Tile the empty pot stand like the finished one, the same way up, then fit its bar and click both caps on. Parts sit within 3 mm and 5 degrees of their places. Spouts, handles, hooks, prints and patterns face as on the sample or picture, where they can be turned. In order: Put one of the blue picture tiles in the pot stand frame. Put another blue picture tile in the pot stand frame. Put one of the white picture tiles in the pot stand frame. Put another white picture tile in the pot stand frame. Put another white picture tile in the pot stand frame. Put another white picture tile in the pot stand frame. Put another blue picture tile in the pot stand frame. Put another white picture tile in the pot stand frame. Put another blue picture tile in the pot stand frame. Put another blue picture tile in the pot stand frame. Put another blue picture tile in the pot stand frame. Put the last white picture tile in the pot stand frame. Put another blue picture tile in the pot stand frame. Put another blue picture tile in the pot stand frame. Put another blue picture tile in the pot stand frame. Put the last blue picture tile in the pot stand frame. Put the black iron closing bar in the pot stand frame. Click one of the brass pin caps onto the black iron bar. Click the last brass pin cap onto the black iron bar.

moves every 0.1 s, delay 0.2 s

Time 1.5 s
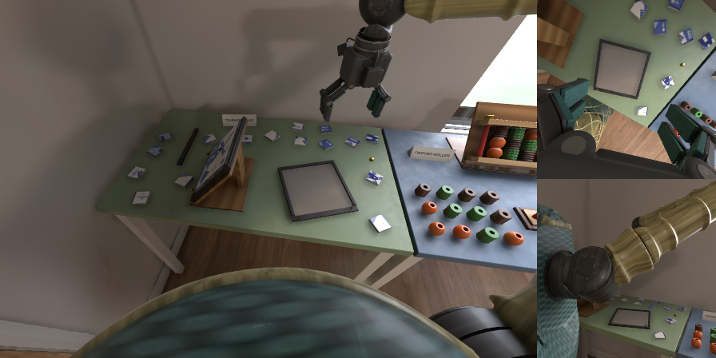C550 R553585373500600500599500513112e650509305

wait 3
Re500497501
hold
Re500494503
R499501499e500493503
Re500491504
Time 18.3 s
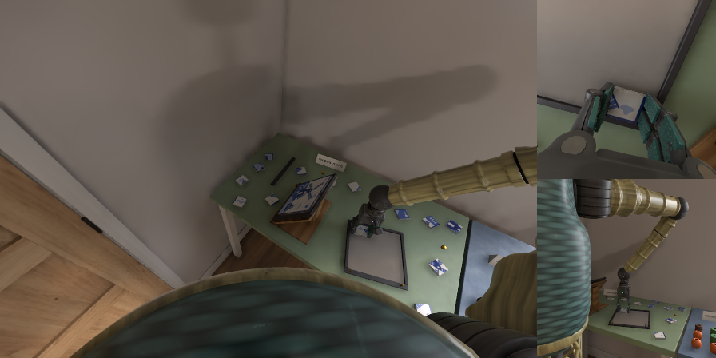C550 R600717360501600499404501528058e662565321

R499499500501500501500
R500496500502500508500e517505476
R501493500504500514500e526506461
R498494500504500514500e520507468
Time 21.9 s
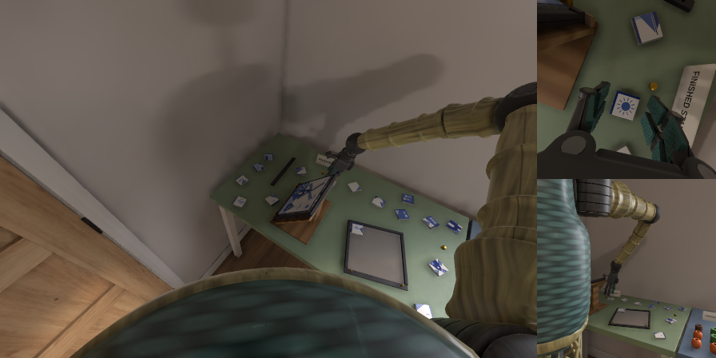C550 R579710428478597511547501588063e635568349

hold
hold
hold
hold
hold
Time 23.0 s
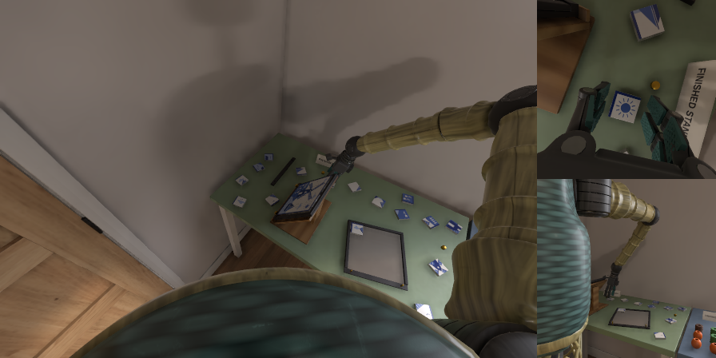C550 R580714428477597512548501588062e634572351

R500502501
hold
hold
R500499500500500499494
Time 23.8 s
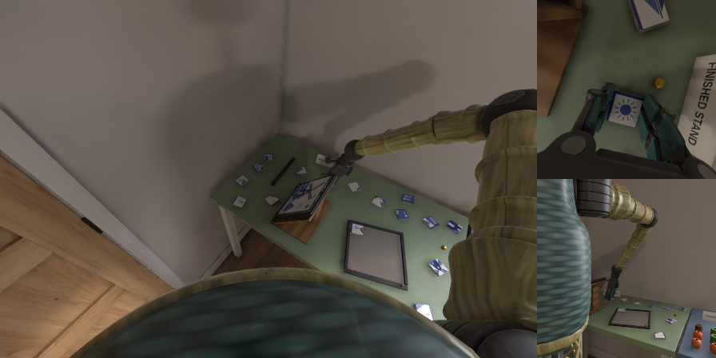C550 R581718428478597512549500587049e633573351

R499492499
R501484497500503500500
R504476494500506500500
R508470487500512500500e510469489
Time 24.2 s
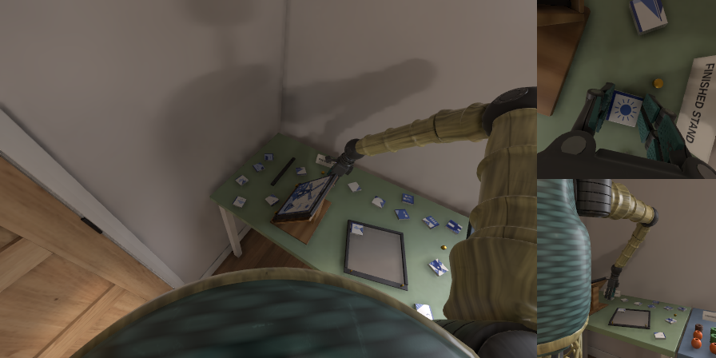C550 R580716428478597512549500587049e633572351

R511470481500519500500e506460489
R514477476500524500500
R515484473500527499500
R514491476500524499500
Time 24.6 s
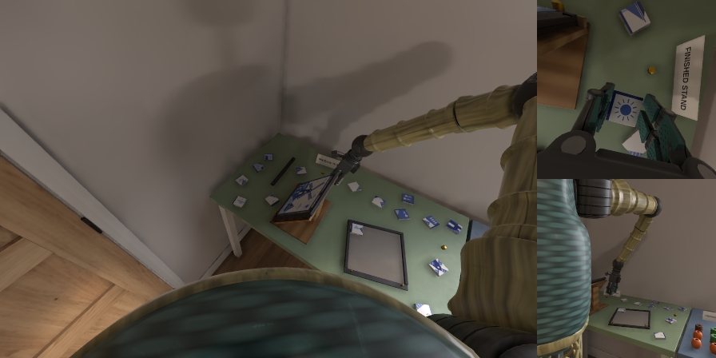C550 R584704422481596518567500574049e636558347

R510495484499517499500
R507499488499512499500e474481510
R507501489500511500500e469482512
R506501488500511500500e454478517
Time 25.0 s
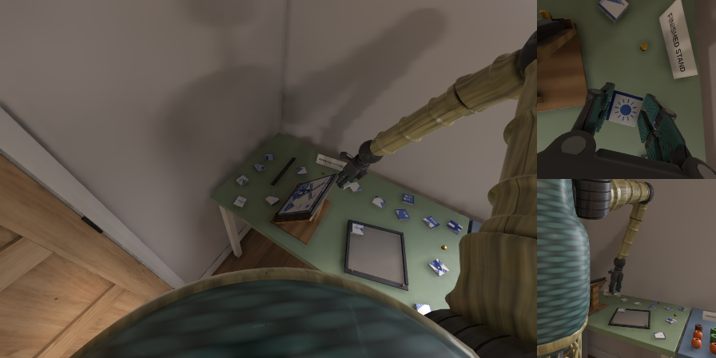C550 R590700413487597522587500550049e625539350

R504499488500511499500
R504498487500513499500
R508498484500518499500e428490520
R512499480500521499500e447495512
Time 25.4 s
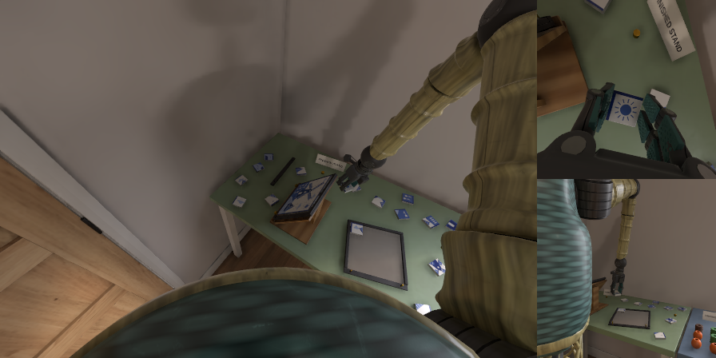C550 R593701407491597525595500531049e594529361

R517500476500523500500e458499509
R518501472500529500500e464500507
R518500467500534500500e470501505
R520500464500536499500
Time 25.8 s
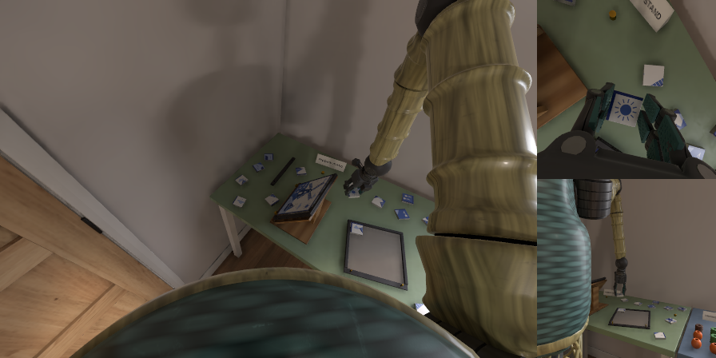C550 R599701397501597526600500495049e575528365

R522500463500537500500
R523500464500537500500
R524500465499537500500
R523500465499537500500
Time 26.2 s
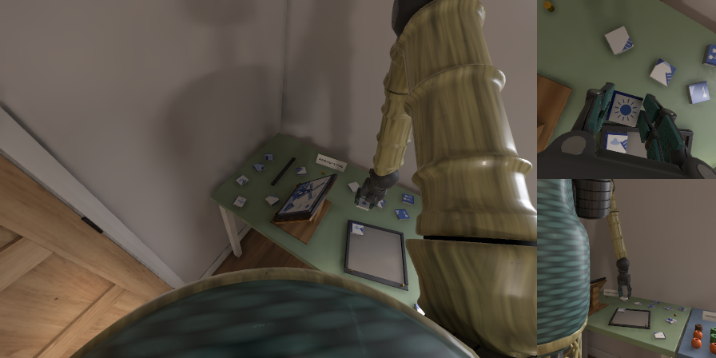C550 R609700381515596522582500443049e569528366

R522500464500537500500
R522500465500537500500
R523500465500537500500
R523502466500536500500
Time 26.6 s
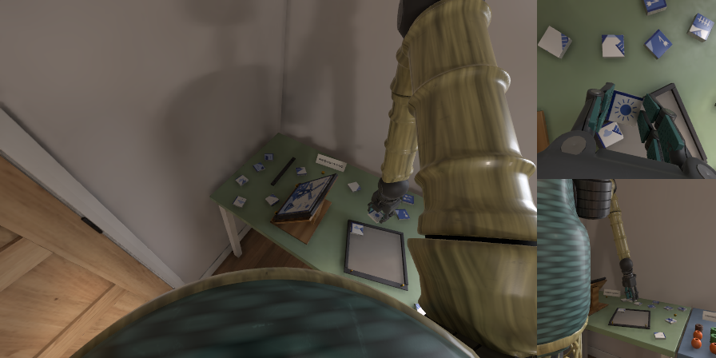C550 R618700368523596512546500411049e572529366

R522505467500535500500
R520509471499530500500
R517513476499525500500
R511515484500517500500
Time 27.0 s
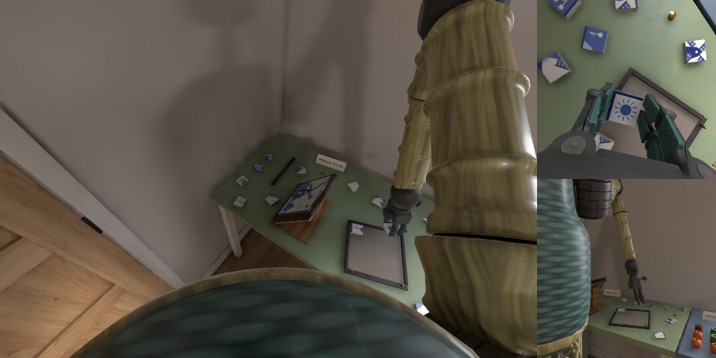C550 R627702353526596498494500400049e581530365

R506514490500510500500
R502510495500505500500
R500506499
hold
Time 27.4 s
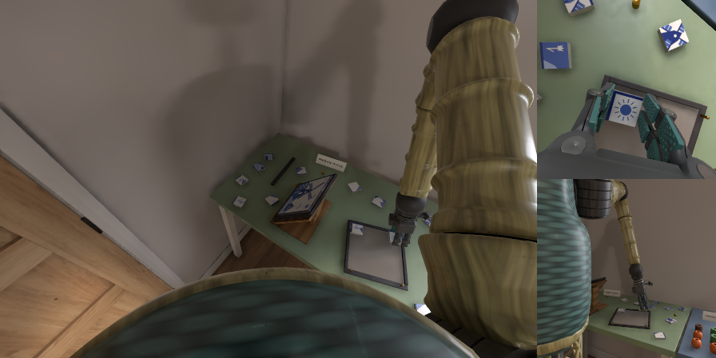C550 R631708347525596492471499404049e588536365

hold
hold
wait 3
R501504498
R503509497
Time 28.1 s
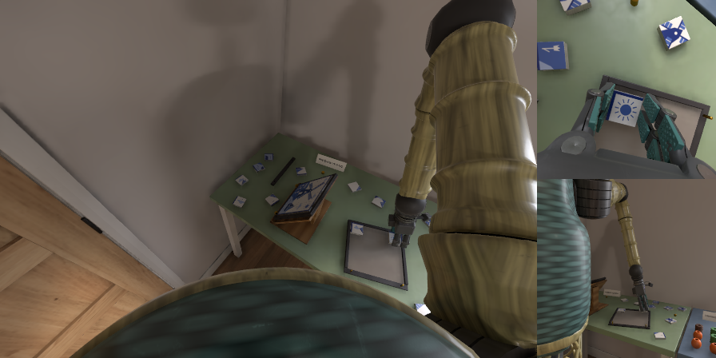C550 R632709347525596492471499404049e589537366

R503510498500501500500
R502508499
R502505498
R502503498
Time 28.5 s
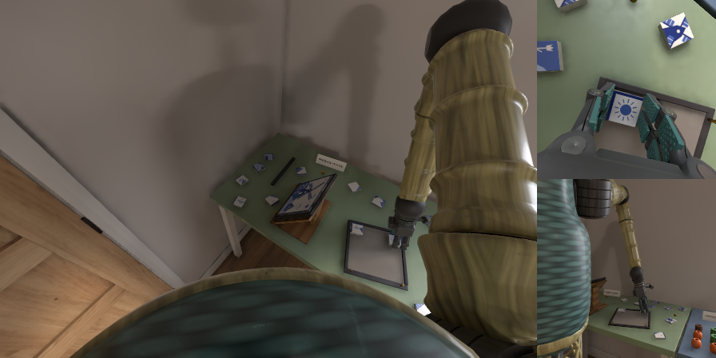C550 R633713346525596491470499405049e591541366

R502502499
R501502500500500500510
R500501500499500500507
hold
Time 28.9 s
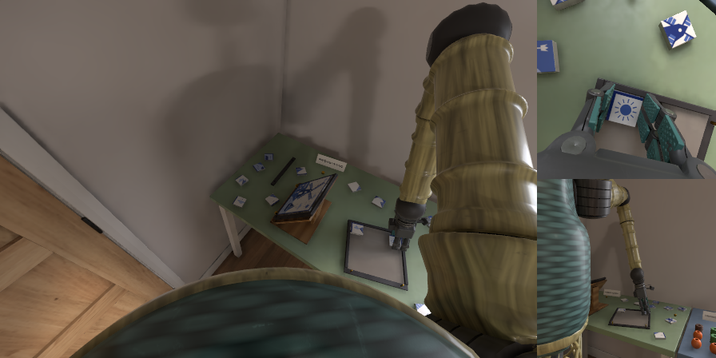C550 R634714346525597492470499405050e593542366

hold
R500499500502500499500
R499497499508498498500e504499498
R499496498514495497500
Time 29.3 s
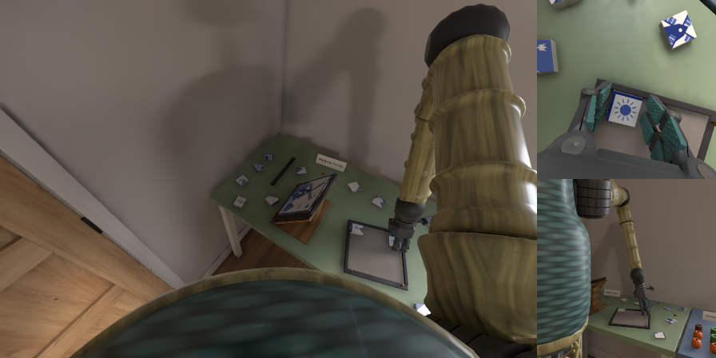C550 R634715346525596491470499405059e592543367

R498497498515496503500e539493485
R498499499513498509500e559491475
R500500504508499508500
R503500509
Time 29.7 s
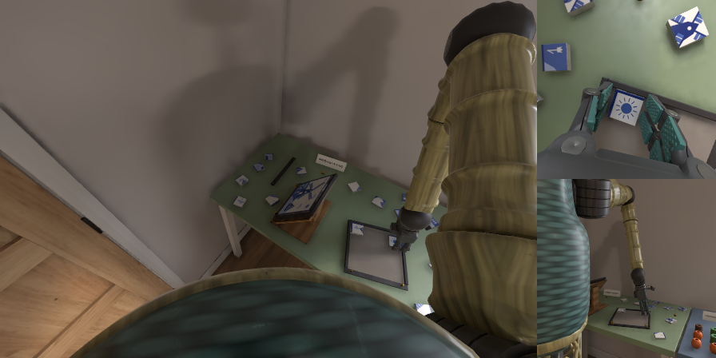C550 R633714345523597510474516405056e600542364

R503499511
R502499508
R501499505501500500500
R501499502
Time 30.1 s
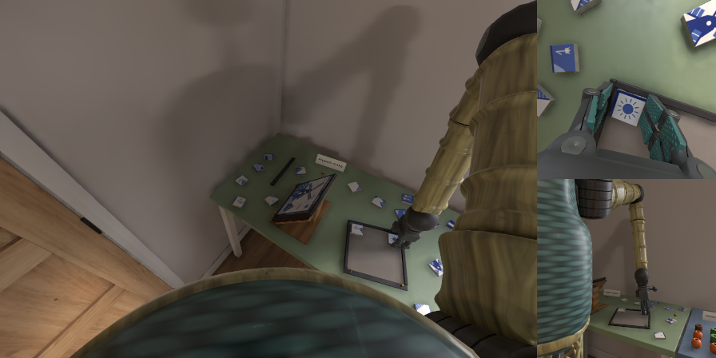C550 R633714348518597514474519405056e610539358

hold
hold
R499499501
hold
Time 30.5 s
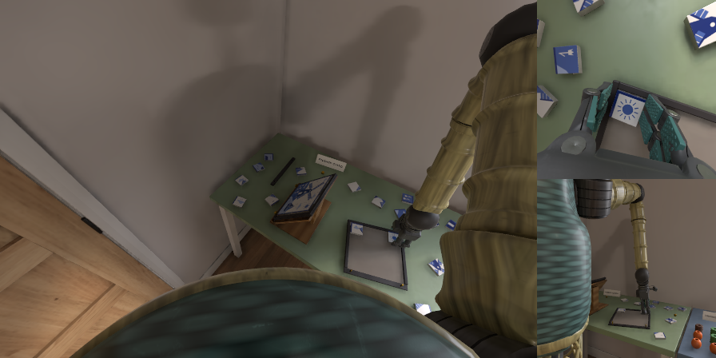C550 R634714350518597515474520406056e611539358

R499499500
R500500500
R500501500
hold
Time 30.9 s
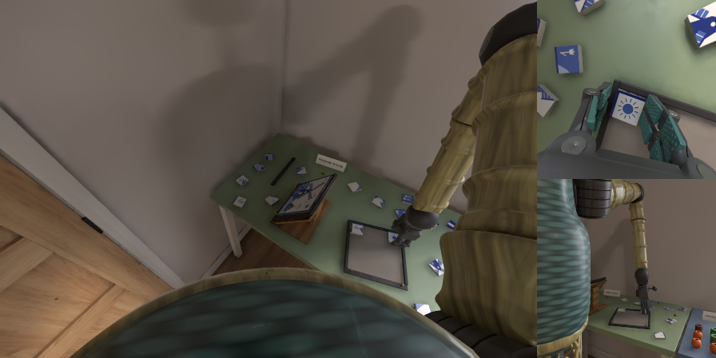C550 R634714350518597515474520406056e612539358

R500500500
hold
hold
R500499498
R499498497
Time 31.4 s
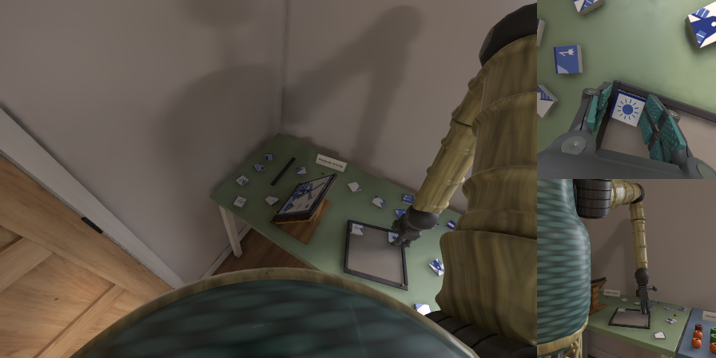C550 R635714350518597515474520405056e612540358

R498495498
R498491499
R495483501500498500500
R491475503499495500507e487475496
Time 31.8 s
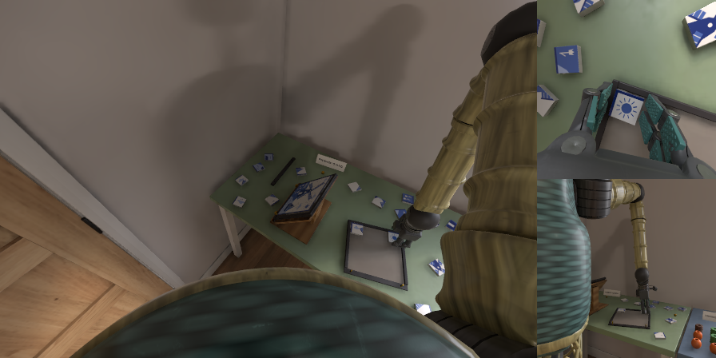C550 R634712349518597515474520406056e612537357

R483466507499491500500e479466495
R474461510499488500500e476461493
R464460513499483501500e471459492
R457462516498479501500
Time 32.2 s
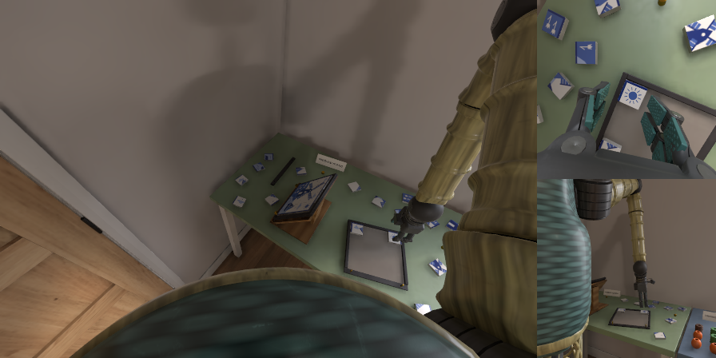C550 R627699352516597516486519403063e604523354

R453464518497477501500
R450465520498476501500
R450467520498476501500
R450468520497476501500
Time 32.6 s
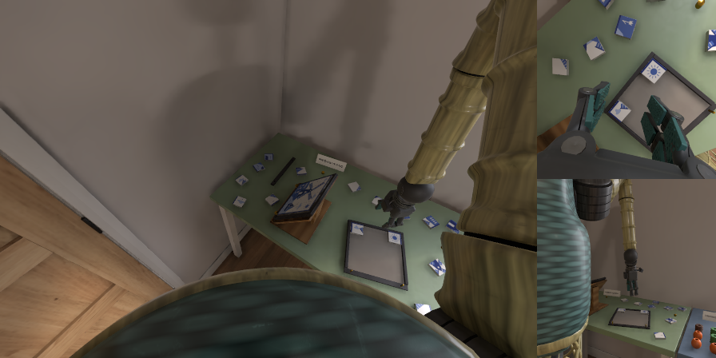C550 R608683360509598518518516403063e589507350

R449467520497475501500
R449468520497475501500
R449469520497475501500
R448470521497475501500
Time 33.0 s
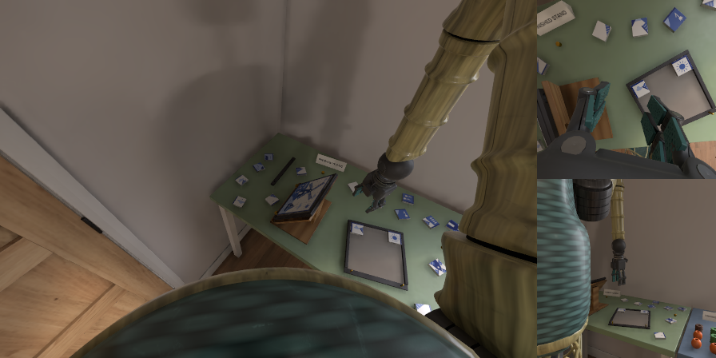C550 R589671368502599516548513413063e580496345

R447473522498475500500
R446476522498475500500
R443481522497475500500e505497496
R442487523497475500500
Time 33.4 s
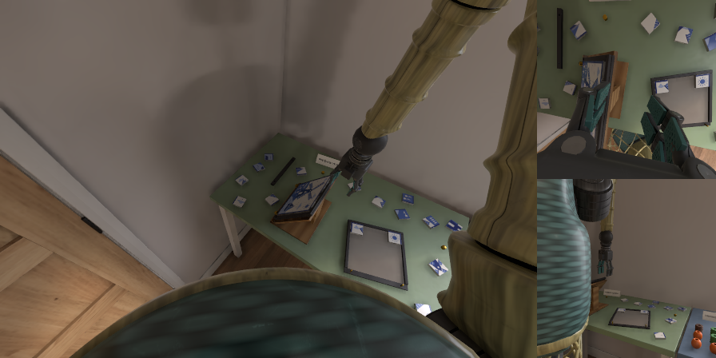C550 R564657378497599512580510441063e574485336

R443495524498474500500
R442503523498474500500
R444513522498473499500
R448523520498472499500e490535531
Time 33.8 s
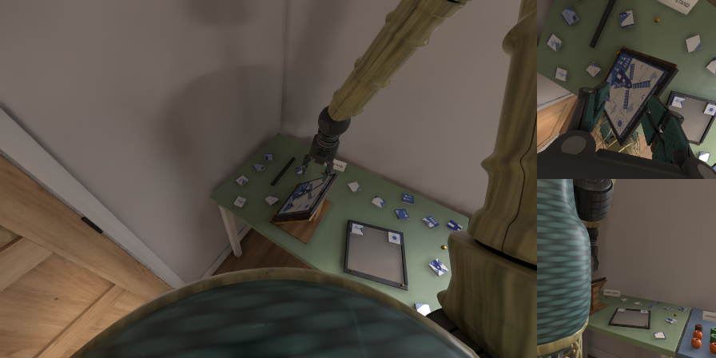C550 R540654388495600506597507475063e572489341

R454535517498472499500e488543535
R462544515499473499500e484547535
R469552512499473499500e480550534
R473557510500474498500e478553532
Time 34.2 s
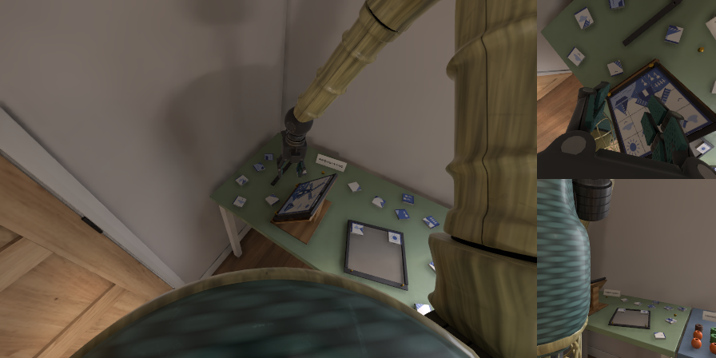C550 R520668396496600501599504516063e566506355

R478559508500477498500e477553528
R482559506500479499500e478552524
R486555505501483499500e479548519
R489550503501487499500e481543515
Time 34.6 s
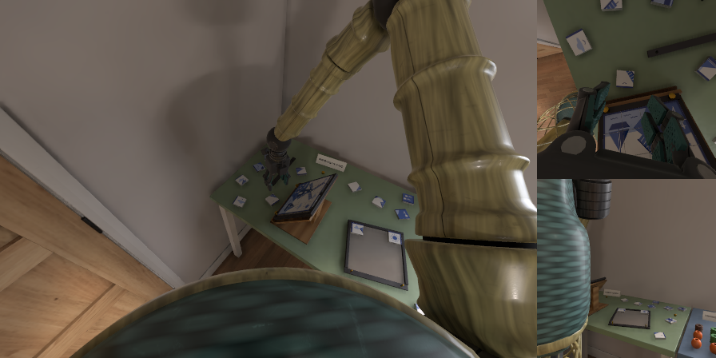C550 R511692400499600499587501550063e557529367

R493539502501492500500e485533510
R497529501501496500500
R500517500500498500500
R500509500
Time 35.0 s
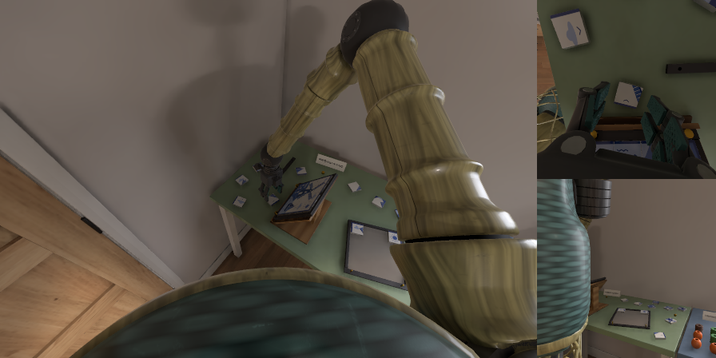C550 R507709402500600499579500562063e551544372

hold
R500501499
hold
hold
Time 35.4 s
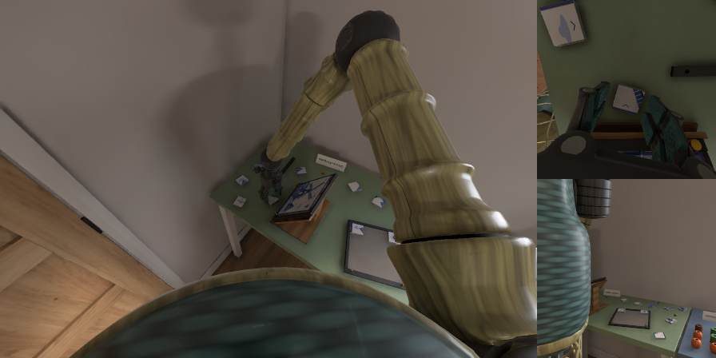C550 R507711402500600499578500562063e550546373

hold
hold
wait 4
R502507501
R503515501501500500500
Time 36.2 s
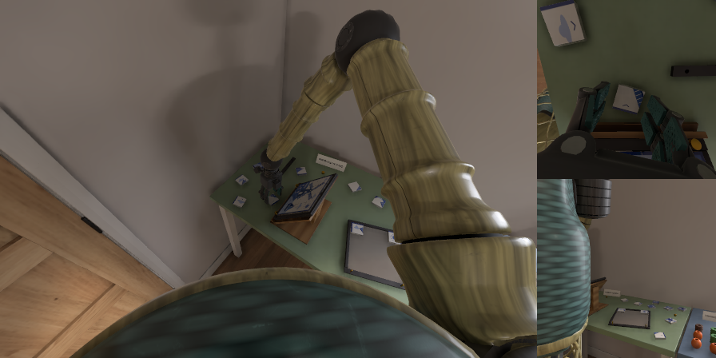C550 R507711402500600499578500562063e550546373

R502518501
R500515501500500500481
R500509500500500500500
R501502501
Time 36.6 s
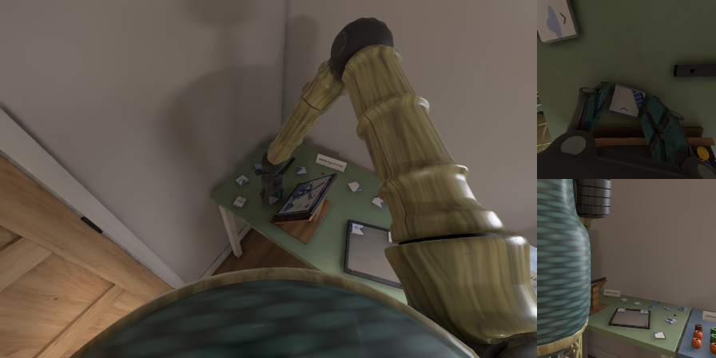C550 R508717402500600500578500562063e548552374

hold
hold
R499500499500500500493
R500500499500500500504
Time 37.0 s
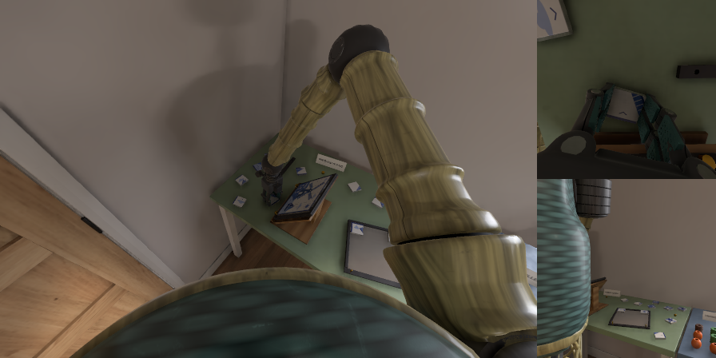C550 R508719403500600500578500562049e548552374

R500499500
hold
hold
hold
hold
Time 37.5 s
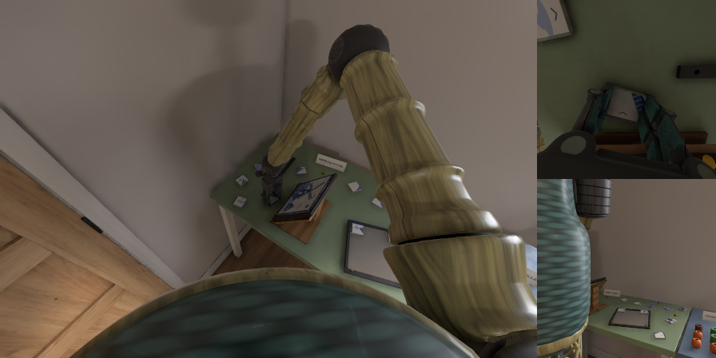C550 R508719403500600500578500562049e548552374

hold
R500499499
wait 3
R499497499
R500492499
R501482500500499500500
R502471500500498500500e512476495
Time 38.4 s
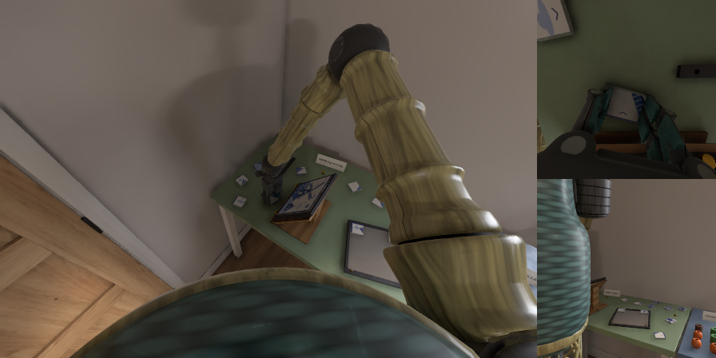C550 R508718402500600500578500562049e548550373

R504460498500495500500e518469493
R507451496500492500500e524463490
R511444495500488500500e532458486
R514441493499485499500e539458483
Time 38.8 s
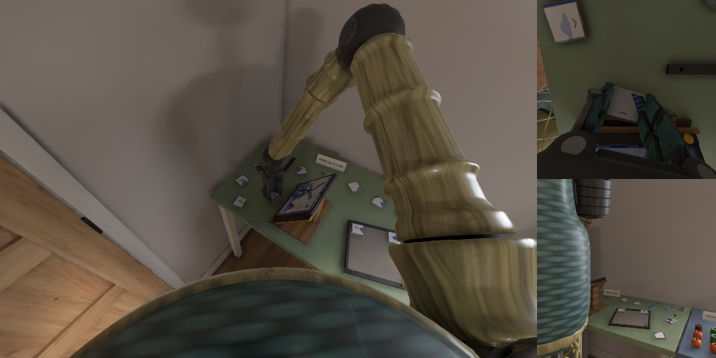C550 R509704402500600500575500566049e555537370

R517440492499481499500e545460480
R521441491499478500500e550464478
R526444489499476500500e554467475
R531448487499474500500e557472473
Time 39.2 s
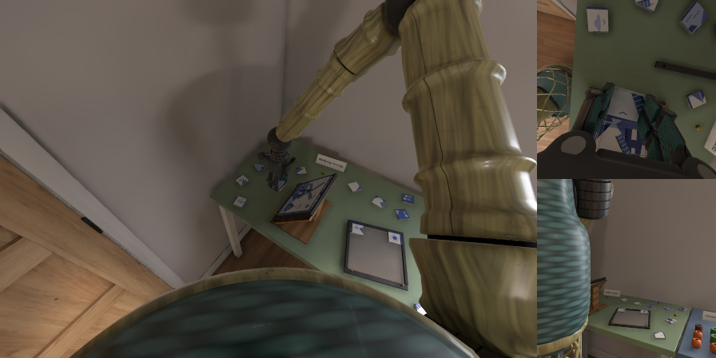C550 R516679399500600501556499583049e573519361

R537457484500473499500e559479471
R544465481500473499500
R550477478499473499500
R555488477499474499500
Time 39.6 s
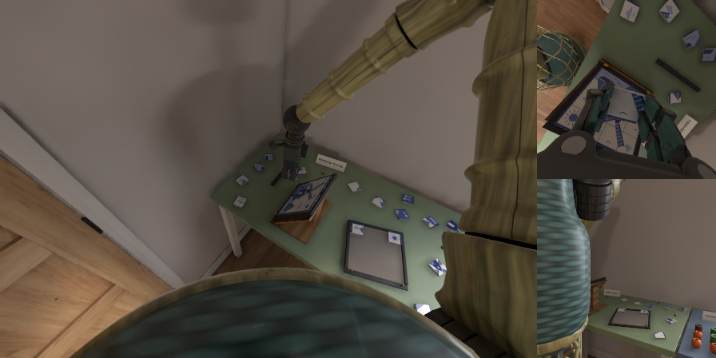C550 R529658392500600501521499598049e598508348

R556500476499474499500e559506471
R557509475499475499500e557512472
R556518476499475499500e551516474
R553524477500475500500
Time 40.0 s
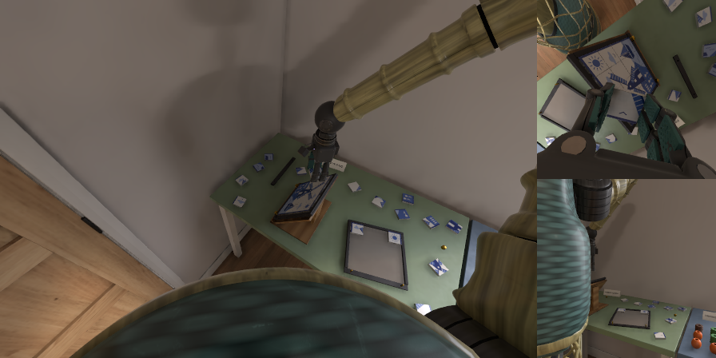C550 R549654384500600501486499599049e617508338

R550530478500475499500
R548534479500476499500e533522484
R546538479499476499500e530525487
R546540480499476499500e527525488
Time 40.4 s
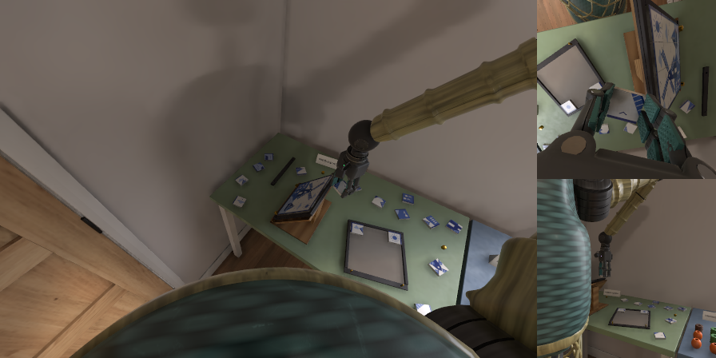C550 R574665372499600501446499584049e640519326

R545541481500477499500e523524490
R544541480500477499500e520523491
R541541481500478499500e516523494
R538542483500479499500e512523498
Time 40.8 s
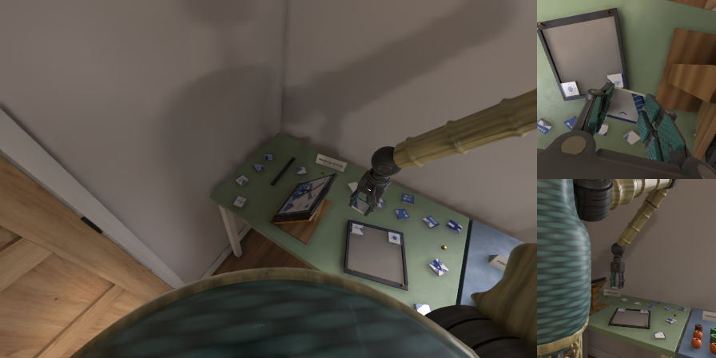C550 R593683363499600500421499561049e651530321

R531541486500483499500e508524503
R524539489500487500500e506524505
R516532493500491500500e503522507
R509523496501495500500e502518506
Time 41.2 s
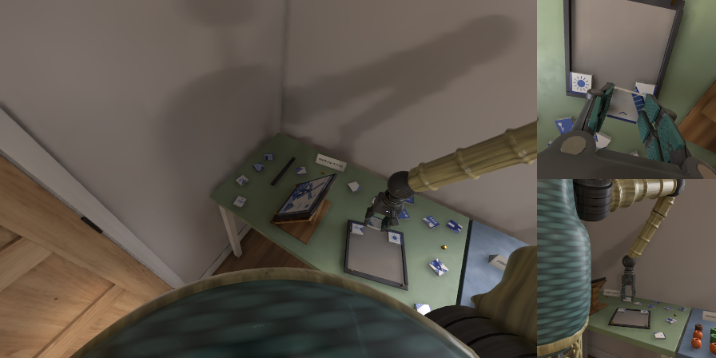C550 R608701357499600500407500536049e655540321

R503514498e501512504
R500507499e500507502
R499502500500500499500e500503501
hold
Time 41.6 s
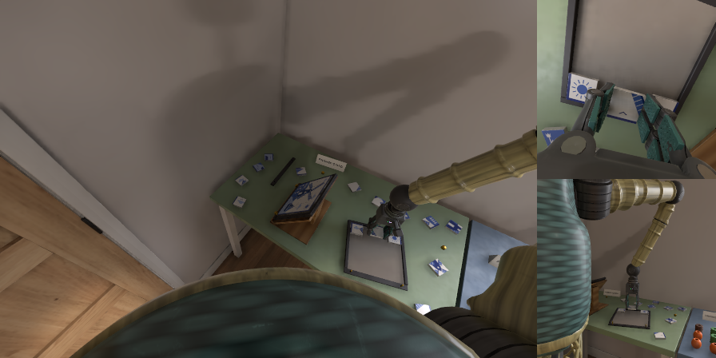C550 R612711355499600500404499529049e656546323

R499499500500500500500
hold
hold
hold
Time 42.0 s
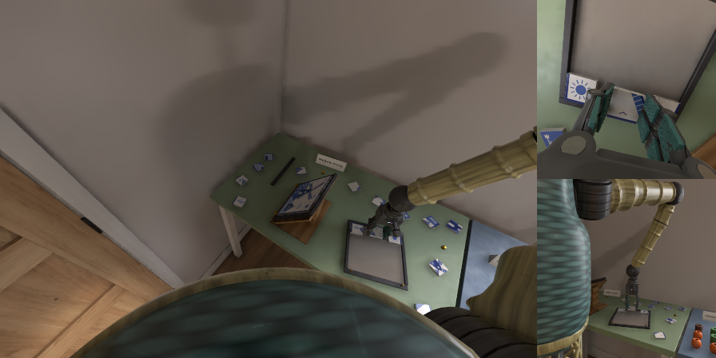C550 R612711355500600500404500529049e656546323

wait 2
R498504499
R496509499499499501500
R497510500
R498508502
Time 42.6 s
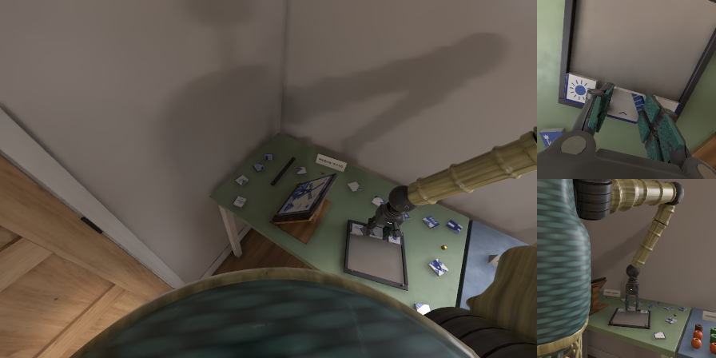C550 R612713355499600500404499529049e655548325

R499505502
R500503503
R500502502
R500502501500500500510e503504498
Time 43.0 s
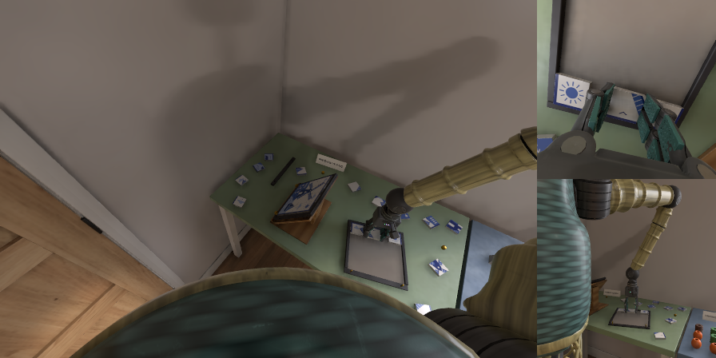C550 R611716355499600499404499528049e654549327

R500501500500500500507e504504497
Re501501499
hold
R499499500501500501500
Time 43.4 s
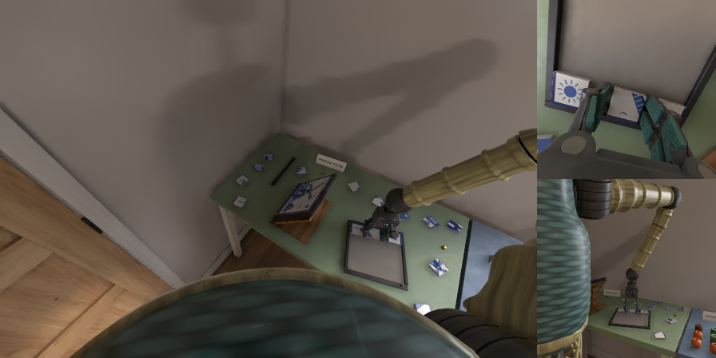C550 R612717356499600499404499529057e655551327

R500496499503500507500
R501494498504500514500
R498495500504500514500
R492497503503500510500
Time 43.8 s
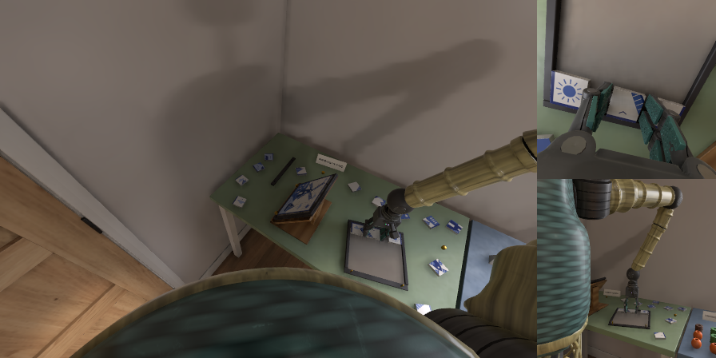C550 R612716355491600502405491528056e659550321

R490499504501500505500
R490499503
R492499501
R495499500
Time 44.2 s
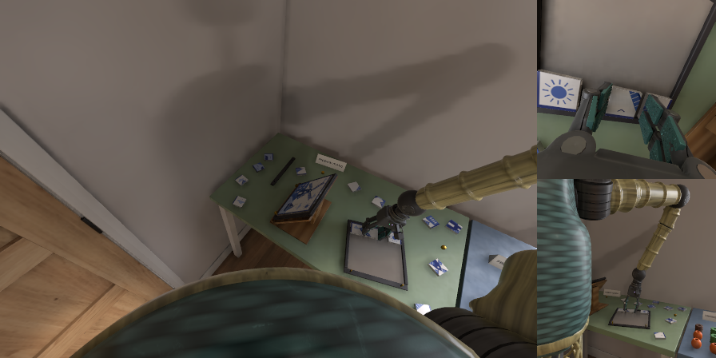C550 R609715357479598505406478528057e660551318

hold
hold
R501499500
R502497499
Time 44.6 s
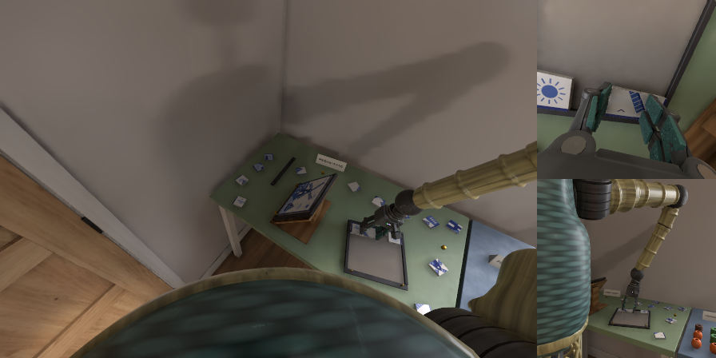C550 R607715357479598505406478528056e660551320

R502494499
R500492501
R499486507
R498479514500501500506
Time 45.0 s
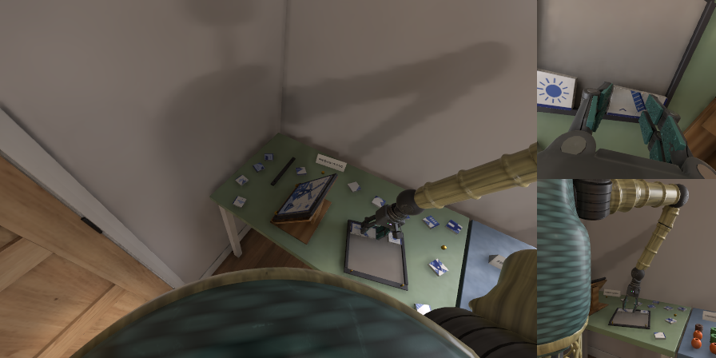C550 R608714357479598505406478528056e660550319

R496475525499502499500
R493476537498503499500e498495501
R490482550497504499500e493505512
R488489557497504499500
